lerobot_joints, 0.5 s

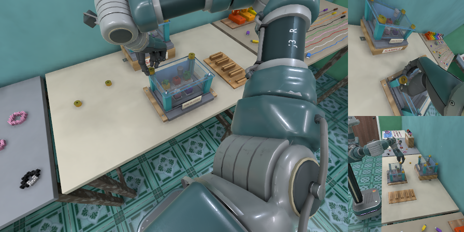R joints 128 54 -122 121 79 -101 125, 471 -259 123, 0 1 -100, 40 -92 0, 30, tips 14 24 125, 24 68 125, 6 69 125, -10 42 57, -22 42 52. Torso joints 526. Base. Head -41 57. Camera 106 -49 454, 41 -36 -84, -65 -76 0
{"j1.pos": 128.3, "j2.pos": 53.8, "j3.pos": -121.9, "j4.pos": 120.9, "j5.pos": 78.9, "j6.pos": -101.3, "j7.pos": 125.4, "grip.pos": 31, "thumb_x.pos": 14.1, "thumb_y.pos": 23.7, "thumb_z.pos": 124.6, "index_x.pos": 23.5, "index_y.pos": 68.2, "index_z.pos": 125.2, "middle_x.pos": 6.1, "middle_y.pos": 68.9, "middle_z.pos": 125.4, "ring_x.pos": -10.3, "ring_y.pos": 42.2, "ring_z.pos": 57.1, "little_x.pos": -22.1, "little_y.pos": 41.9, "little_z.pos": 51.6, "t1.pos": 526.0, "forward.pos": 0.0, "left.pos": 0.0, "turn_left.pos": 0.0, "pan.pos": -40.9, "tilt.pos": 56.8}

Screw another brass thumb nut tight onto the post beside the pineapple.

{"j1.pos": 131.0, "j2.pos": 75.5, "j3.pos": -120.5, "j4.pos": 128.3, "j5.pos": 70.9, "j6.pos": -72.5, "j7.pos": 62.6, "grip.pos": 33, "thumb_x.pos": 14.3, "thumb_y.pos": 22.8, "thumb_z.pos": 124.6, "index_x.pos": 23.6, "index_y.pos": 70.2, "index_z.pos": 125.2, "middle_x.pos": 6.1, "middle_y.pos": 69.7, "middle_z.pos": 125.3, "ring_x.pos": -10.2, "ring_y.pos": 40.1, "ring_z.pos": 66.0, "little_x.pos": -21.6, "little_y.pos": 39.9, "little_z.pos": 58.7, "t1.pos": 526.5, "forward.pos": 0.0, "left.pos": 0.1, "turn_left.pos": 0.0, "pan.pos": -40.9, "tilt.pos": 56.8}
